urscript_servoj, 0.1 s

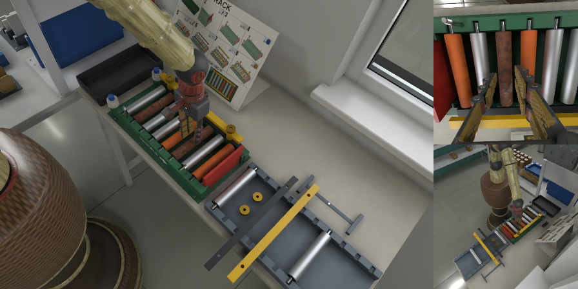R joints 30 19 37 91 0 33 -20, 504 -273 888, 0 0 -100, 18 98 0, 34. Torso joints 263. Camera 58 -618 1694, 48 27 -84, 57 -82 6
servoj([0.5237, 0.3347, 0.6540, 1.5809, -0.0019, 0.5679, -0.3427])
rq_move(189)
set_torso([0.263])

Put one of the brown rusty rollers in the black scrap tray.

servoj([0.5247, 0.3416, 0.6576, 1.5784, -0.0012, 0.5603, -0.3443])
